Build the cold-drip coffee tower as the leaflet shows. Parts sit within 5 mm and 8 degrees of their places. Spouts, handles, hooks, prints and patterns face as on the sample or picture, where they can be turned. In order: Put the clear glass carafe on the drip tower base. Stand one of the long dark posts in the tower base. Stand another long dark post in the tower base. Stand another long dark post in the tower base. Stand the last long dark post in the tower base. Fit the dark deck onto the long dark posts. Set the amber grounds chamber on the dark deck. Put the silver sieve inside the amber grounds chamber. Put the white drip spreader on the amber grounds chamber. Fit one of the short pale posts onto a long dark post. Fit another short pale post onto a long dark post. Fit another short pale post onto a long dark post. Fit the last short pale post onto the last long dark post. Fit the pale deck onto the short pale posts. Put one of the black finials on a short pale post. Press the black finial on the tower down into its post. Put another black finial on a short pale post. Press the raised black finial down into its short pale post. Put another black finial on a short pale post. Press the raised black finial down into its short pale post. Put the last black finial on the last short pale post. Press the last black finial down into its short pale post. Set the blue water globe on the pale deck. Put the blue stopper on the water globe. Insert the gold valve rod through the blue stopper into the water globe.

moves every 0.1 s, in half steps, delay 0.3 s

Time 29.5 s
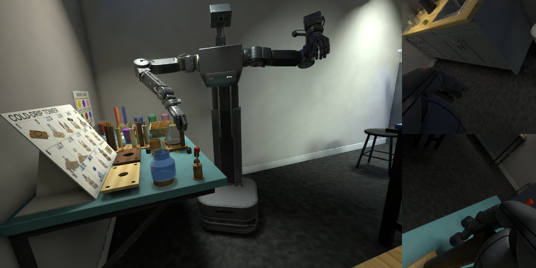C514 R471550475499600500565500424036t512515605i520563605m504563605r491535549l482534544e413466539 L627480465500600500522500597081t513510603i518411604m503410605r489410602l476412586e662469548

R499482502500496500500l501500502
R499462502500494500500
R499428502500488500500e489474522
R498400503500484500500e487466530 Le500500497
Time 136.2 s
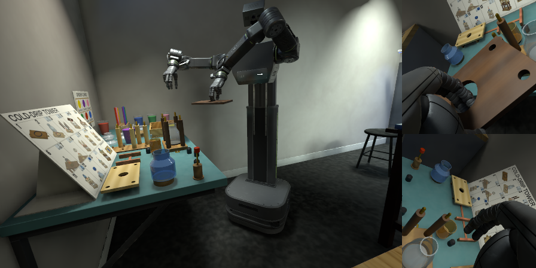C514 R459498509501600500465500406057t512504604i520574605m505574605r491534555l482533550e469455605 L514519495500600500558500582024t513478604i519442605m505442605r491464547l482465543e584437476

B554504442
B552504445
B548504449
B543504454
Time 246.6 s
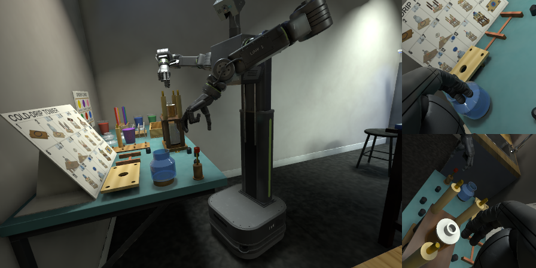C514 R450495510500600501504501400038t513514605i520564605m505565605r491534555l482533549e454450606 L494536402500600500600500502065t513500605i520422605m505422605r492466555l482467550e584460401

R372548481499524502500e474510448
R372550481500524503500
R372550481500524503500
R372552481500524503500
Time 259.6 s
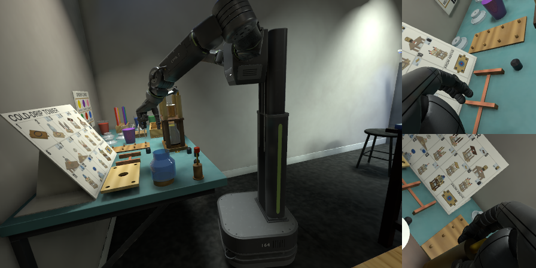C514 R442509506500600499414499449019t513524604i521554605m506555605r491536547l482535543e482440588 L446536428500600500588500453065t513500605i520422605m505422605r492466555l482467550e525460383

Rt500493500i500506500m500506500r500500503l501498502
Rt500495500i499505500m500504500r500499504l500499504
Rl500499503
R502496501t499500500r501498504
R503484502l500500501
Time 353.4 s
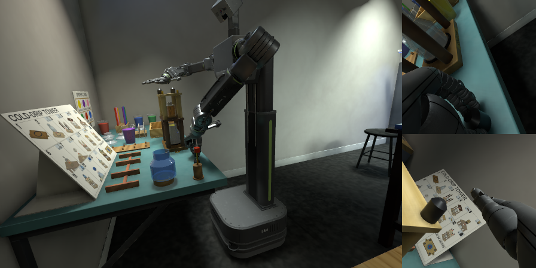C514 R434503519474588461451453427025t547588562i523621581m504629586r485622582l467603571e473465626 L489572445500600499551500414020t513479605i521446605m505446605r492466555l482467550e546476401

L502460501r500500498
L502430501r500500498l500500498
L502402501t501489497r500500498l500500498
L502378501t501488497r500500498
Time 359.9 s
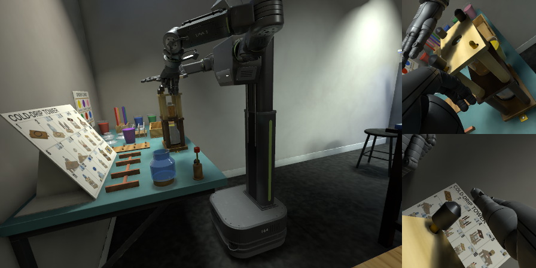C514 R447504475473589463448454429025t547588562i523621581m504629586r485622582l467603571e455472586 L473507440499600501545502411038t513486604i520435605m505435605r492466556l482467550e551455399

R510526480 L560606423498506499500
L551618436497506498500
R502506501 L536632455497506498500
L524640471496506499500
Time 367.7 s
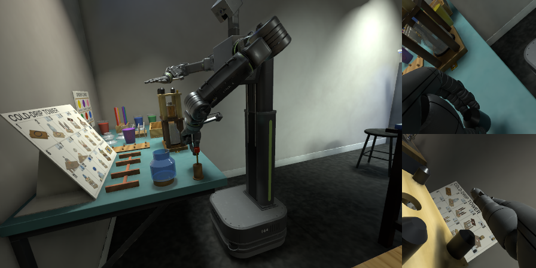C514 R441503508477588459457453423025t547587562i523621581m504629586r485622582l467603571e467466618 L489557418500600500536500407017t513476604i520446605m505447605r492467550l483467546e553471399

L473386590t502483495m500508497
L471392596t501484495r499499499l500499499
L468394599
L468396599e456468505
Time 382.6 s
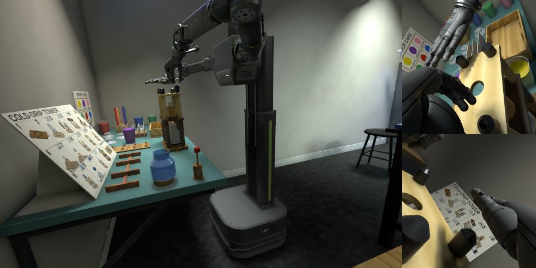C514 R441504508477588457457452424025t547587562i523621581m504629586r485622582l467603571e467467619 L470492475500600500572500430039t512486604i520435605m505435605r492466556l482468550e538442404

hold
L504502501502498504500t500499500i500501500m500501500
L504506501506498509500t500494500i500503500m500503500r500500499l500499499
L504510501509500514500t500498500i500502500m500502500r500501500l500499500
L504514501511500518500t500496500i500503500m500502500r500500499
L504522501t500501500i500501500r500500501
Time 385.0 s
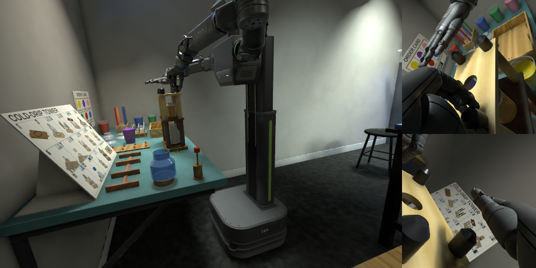C514 R441504508477588457457452424025t547587562i523621581m504629586r485622582l467603571e467467619 L470500475490599506571512431020t513478604i520445606m505446606r492466556l482467550e541448401

Li499510497
Lt502481494i498511497m500510496r500500498l500500498
Lr500500498l500500498
L502498501496500495500t502480494r500500498
L500498500492500487500t502479493r500500498l500500498
L499500502488500479500i498512496m499511495r500500498
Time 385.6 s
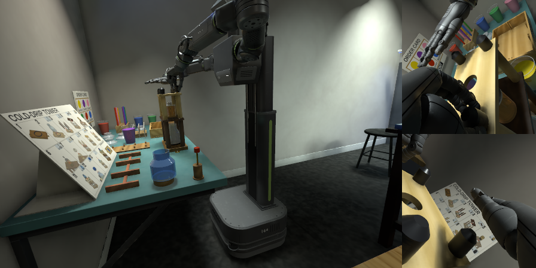C514 R441504508477588457457452424025t547587562i523621581m504629586r485622582l467603571e467467619 L470500475490599506571512431016t513476604i520447605m505447605r492466553l482467547e541448401

L499500502483500472500t502479492r500500498l500499498e452468524
L499500502483500472500t502478492r500500498
L500500503487500478500r500499498l500499498
L502500501491500486500t502477491m500512495
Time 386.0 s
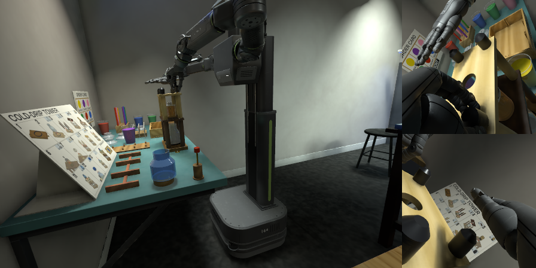C514 R441504508477588457457452424025t547587562i523621581m504629586r485622582l467603571e467467619 L470500475495600503572506431016t513476604i520447605m505447605r492467551l482466545e539447402

Lt503475490i498513495
Lt503474489i498514495m500513494r500499499
hold
hold
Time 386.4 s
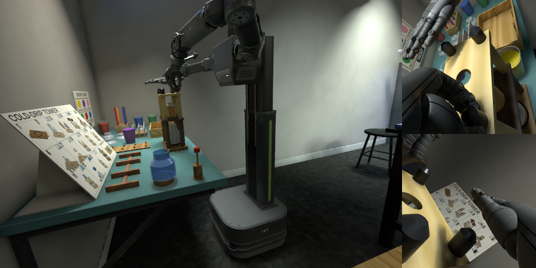C514 R441504508477588457457452424025t547587562i523621581m504629586r485622582l467603571e467467619 L470500475508600496572491431016t513476604i520447605m505447605r492466548l482465543e533443406

Lt501487496i498507498m500507497
Lt500501500i499500500m500501500
Lt500501500i500499500m500499500
Lt500501500i500498500m500498500
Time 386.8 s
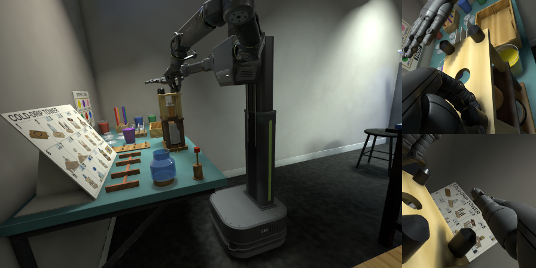C514 R441504508477588457457452424025t547587562i523621581m504629586r485622582l467603571e467467619 L470500474509599495572489431016t513475604i520447605m505447605r492465547l482465543e532442406

Lt500501500i500498500m500497500
Lt500502500i500497500m500497500
Lt500508500i500492500m500492500r500501503l500500502
Lt500513500i500487500m500487500l500501503
L503498502t500517500i500483500m500483500l500502505
Lt500517500i500483499m500483500r500500505
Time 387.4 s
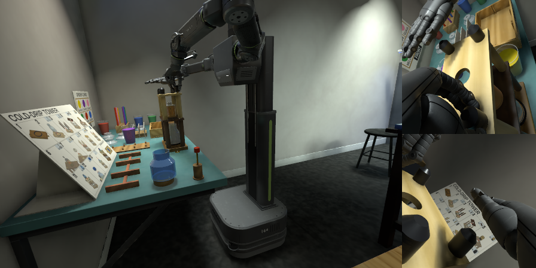C514 R441504508477588457457452424025t547587562i523621581m504629586r485622582l467603571e467467619 L470500474510599495572489431022t512478604i520444606m505443605r492465547l482465543e532442406

Ll500500502
Ll501500501
Li500498500r500500502l501500501
hold
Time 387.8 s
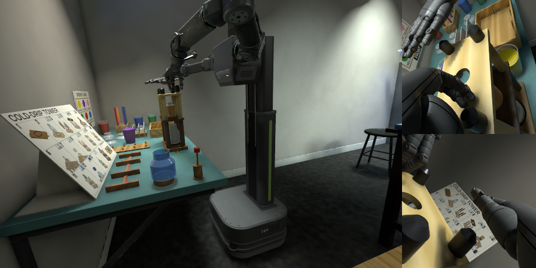C514 R441504508477588457457452424025t547587562i523621581m504629586r485622582l467603571e467467619 L470500475510599495572489431056t512495605i520426606m505426605r492466551l482467548e532442406

L501490498l500500501
L501472498l500500501
R508498493 L499456482502502501500
R518498479500496500500 L497448450502502504500
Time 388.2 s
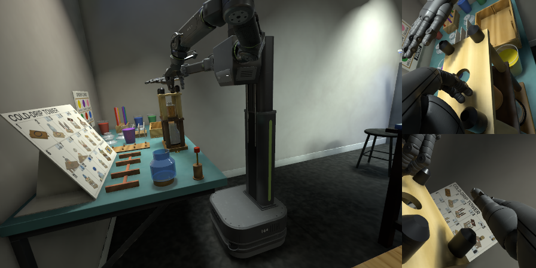C514 R441504508477588457457452424025t547587562i523621581m504629586r485622582l467603571e467467619 L471500475510599495572489431068t512501604i520420605m505420605r492466555l482467549e532442406

R536500455500492500500 L495464416502504504500e554514478
R557500428500486500500 L493498390502504504500e559530474
R574500405500482500500 L490528373502504504500e559542474
R584500391502480501500 L491548366e555550476
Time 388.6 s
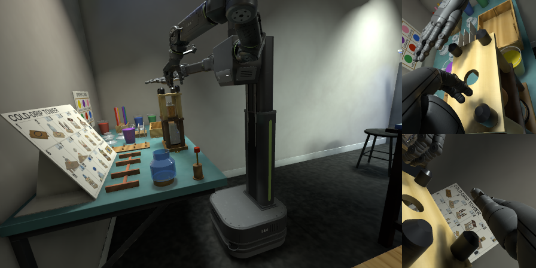C514 R442504506478588457458452423025t547587562i523621581m504629586r485622582l467603571e467467618 L470494470508600495571491431068t512501604i520420605m505420605r492466555l482467550e535442405

R591500386502480501500 L490554363502502504500e549546482
R594500385502478501500 L492556364e537540488
R591502388500478500500 L492556364499502504500e529532492
R588504393500478500500e480510377 L491556366499504504500
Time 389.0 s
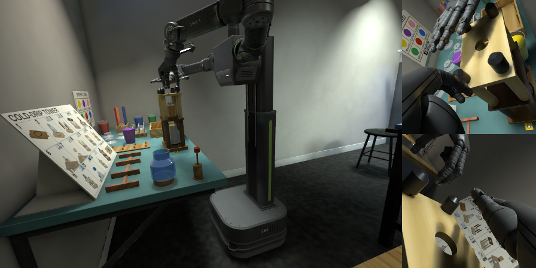C514 R453504491482588456466452419025t547587562i523621581m504629586r485622582l467603571e460469607 L468498450507600497570493429068t512501604i520420605m505420605r492466555l482467550e545448401

R572514411500482500500e490516397 L491554366
R550528440e497524430 L491556366500504503500
R528532469 L490556367499502504500
L490558370499502504500
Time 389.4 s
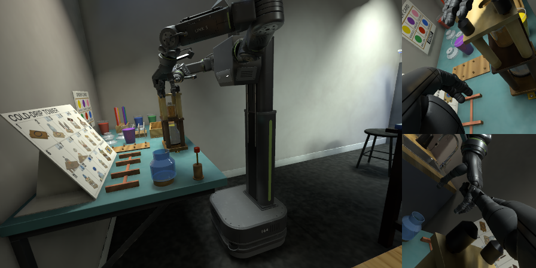C514 R467505473487588455475453415025t547587562i523621581m504629586r485622582l467603571e455472587 L466507428505600498569495428068t512501604i520420605m505420605r492466555l482467550e551454399

L490568377499502504500
L491584388499504504500
L493600410499504504500
L496612435499504504500
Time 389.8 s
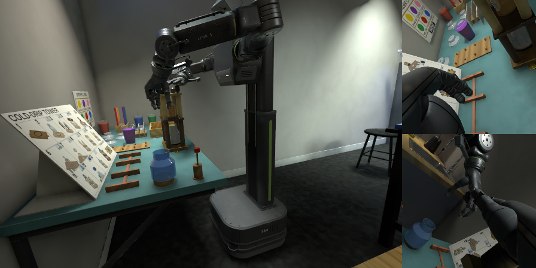C514 R472509467489588455478453414025t547587562i523621581m504629586r485622582l467603571e455475577 L464517407503600499568497427068t512501604i520420605m505420605r492466555l482467550e549457399

L497608460499502504500
L499590482
L500560497
L500532503499500502500
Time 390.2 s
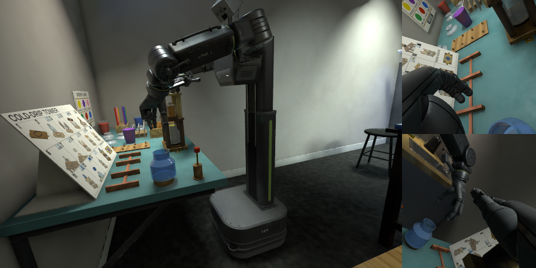C514 R472510467489588454478453414025t547587562i523621581m504629586r485622582l467603571e455475577 L463533392501600500566499425068t512501604i520420605m505420605r492466555l482467550e541465400

hold
hold
hold
hold
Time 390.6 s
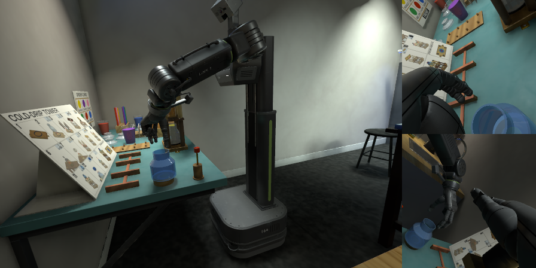C514 R472509467489588454478453414025t547587562i523621581m504629586r485622582l467603571e455475577 L463543390500600500566500425068t512501604i520420605m505420605r492466555l482467550e537471402

hold
hold
L502498504
L501496506
hold
L502496504
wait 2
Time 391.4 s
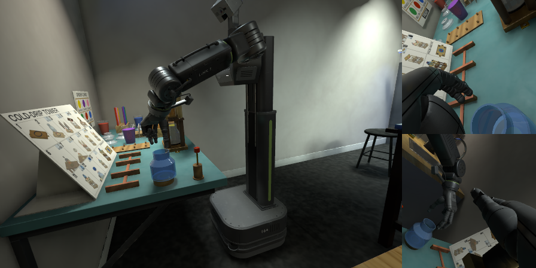C514 R472510467489588454478453414025t547587562i523621581m504629586r485622582l467603571e455475577 L462543390500600500566500425068t512501604i520420605m505420605r492466555l482467550e537472402

R500508503
R500516503
R500522503
R500520503
R500516503
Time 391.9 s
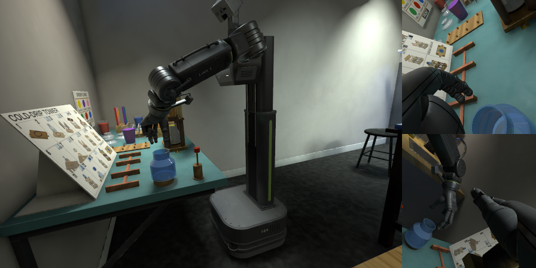C514 R472510467489588454478453414025t547587562i523621581m504629586r485622582l467603571e455476577 L462543391500600500566500425068t512501604i520420605m505420605r492466555l482467550e537471402

R500516503
R499520502
R499524502
R497522500
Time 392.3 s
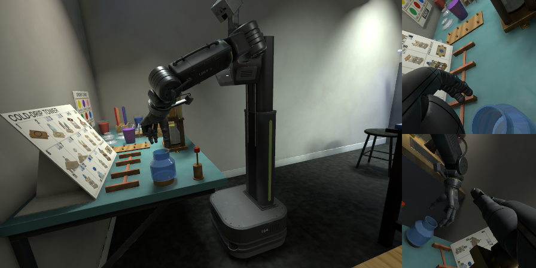C514 R472513467489588454479453414025t547587562i523621581m504629586r485622582l467603571e455478578 L463543391500600500566500425068t512501604i520420605m505420605r492466555l482467550e537471402

hold
hold
hold
R497516500495500494500
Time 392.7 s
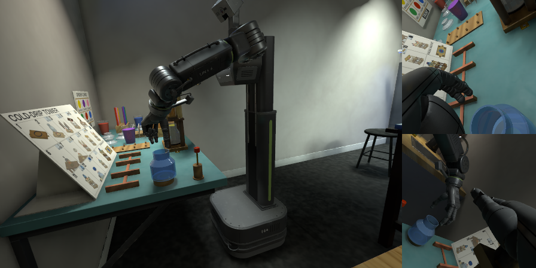C514 R472513467488589455479454414025t547587562i523621581m504629586r485622582l467603571e455478577 L463543391500600500566500425068t512501604i520420605m505420605r492466555l482467550e537471402

R499516502494500491500
R500516500492500487500
R500516500492500484500
R500516500492500484500
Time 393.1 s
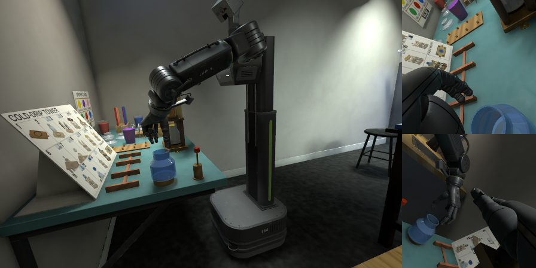C514 R472513467489589455479454414025t547587562i523621581m504629586r485622582l467603571e455478577 L463543391500600500566500425068t512501604i520420605m505420605r492466555l482467550e537472402

R500516500493500482500
R500514500492502484500
R502514501492502484500
hold
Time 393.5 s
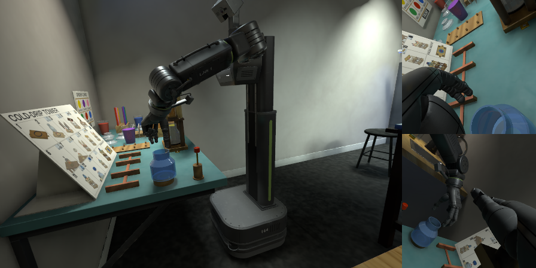C514 R473514467494589454476454414025t547587562i523621581m504629586r485622582l467603571e455479578 L463543391500600500566500425068t512501604i520420605m505420605r492466555l482467550e537472402

hold
hold
R498518499
R498522499
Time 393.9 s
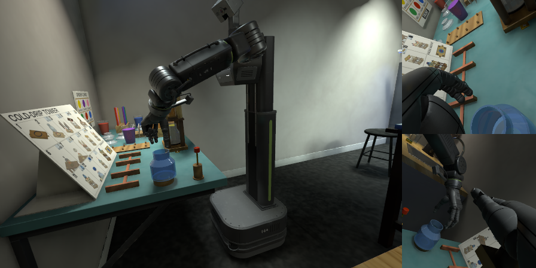C514 R473513466499588453473454415025t547587562i523621581m504629586r485622582l467603571e456480579 L463543391500600500566500425068t512501604i520420605m505420605r492466555l482467550e537472402

R500524497
R500526497
hold
hold
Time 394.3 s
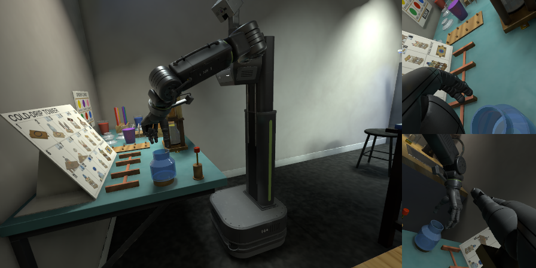C514 R473514466500588452472454416025t547587562i523621581m504629586r485622582l467603571e456480579 L463543391500600500566500425068t512501604i520420605m505420605r492466555l482467550e537472402

hold
R497506500 L499512502e489500502
R497484500 L497524500e488508506
R495452504495500496500e492464507 L497534500e482520507
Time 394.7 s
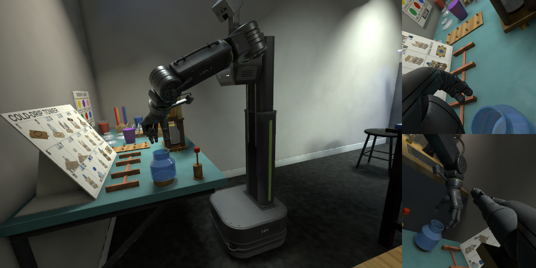C514 R474514466500588453473454415025t547587562i523621581m504629586r485622582l467603571e456480578 L463542391500600500566500425068t512501604i520420605m505420605r492466555l482467550e537472402

R493420512 L500538500500500500500e486530509
R479414544503506500500 L503534502
R462426577510512500500 L505530504
R445446604514516501500 L504520505
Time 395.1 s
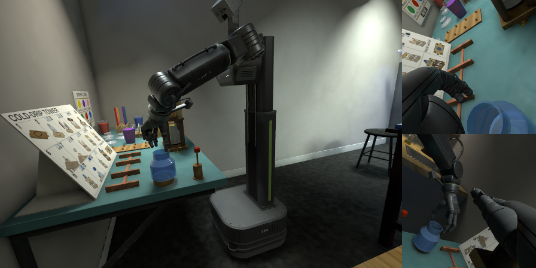C514 R473511466501588452472454416025t547587562i523621581m504629586r485622582l467603571e455479578 L462547390500600500566500425068t512501604i520420605m505420605r492466555l482467550e535473403

R435458616517516500500e518420606 Le491510506
R429464622517518500500e528424613
R429466624519518502500e537430608
R429468624519520502500e545436604
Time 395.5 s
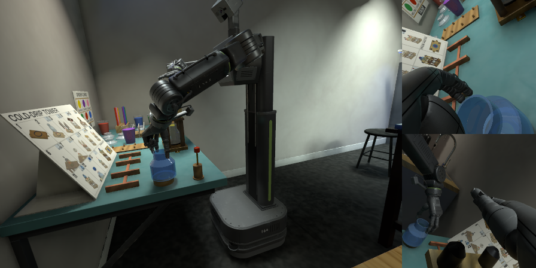C514 R466499477498590456467458416025t547587562i523621581m504629586r485622582l467603571e454466587 L462551391500600500566500425068t512501604i520420605m505420605r492466555l482467550e534476404

R429468624519518502500
R429468624519518502500
R429468624520518500500
R430470620520518500500
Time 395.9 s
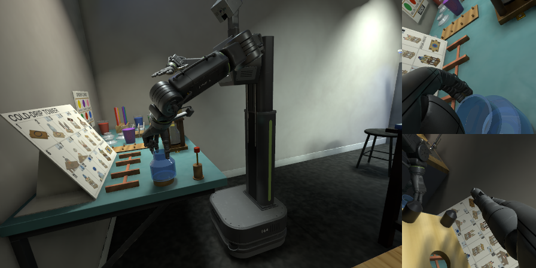C514 R454494497493594466458466416025t547587562i523621581m504629586r485622582l467603571e460455605 L462552391500600500566500425068t512501604i520420605m505420605r492466555l482467550e534477404

R435470614517518500500
R448476593514514501500
R463482570510512500500
R478490543507506500500
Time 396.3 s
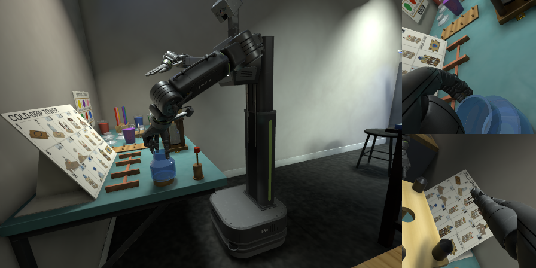C514 R443489516490597476450474417025t547587562i523621581m504629586r485622582l467603571e469449620 L462552391500600500566500425068t512501604i520420605m505420605r492466555l482467550e534477404

hold
hold
hold
hold
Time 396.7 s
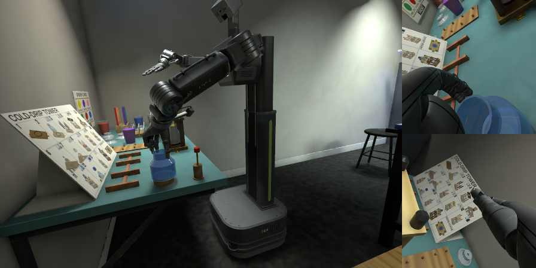C514 R437487527489598482446478419025t547587562i523621581m504629586r485622582l467603571e475449627 L462552391500600500566500425068t512501604i520420605m505420605r492466555l482467550e534477404

hold
hold
L502498501
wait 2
Ri500499500
Rt508493504i499496505m500498502r500498502l500500501
Rt519472518i498487513m500489510r501479515l500493507
Rt512447533i498477518m501477516r503441517l505464517
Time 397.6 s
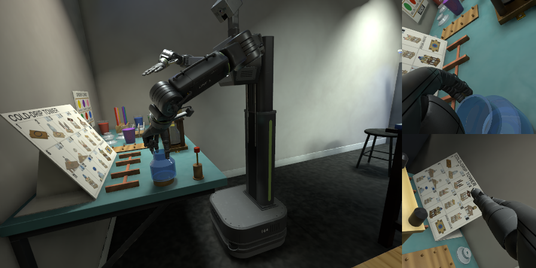C514 R436487528488598483446479419025t547587562i523621582m504629586r485622582l467603571e475449627 L462552391500600500566500425068t512501604i520420605m505420605r492466555l482467550e534477404

Rt484427538i498476516m501467516r505419488l513436500
Rt451426527i499481511m501474511r505435460l514440476
R502498501m501483504r503469458l506464466
Rt470473500l505490475
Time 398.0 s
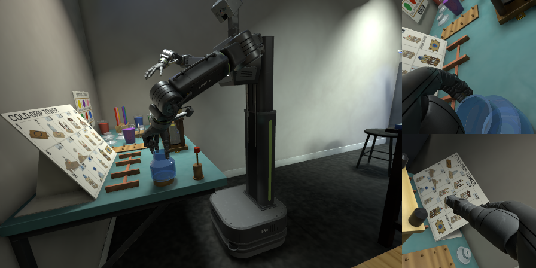C514 R436487528488598483446479419042t564553585i521604597m504613598r487582601l470582585e475449627 L462552391500600500566500425068t512501604i520420605m505420605r492466555l482467550e534477404

Rt489489497r500500493
Rt495502500i500494501m500496500l501500496 Lt500496500i500504500m500503500
Ri500492501m500495500r500500499 Lt500494500i500506500m500505500
Ri500493501m500495500
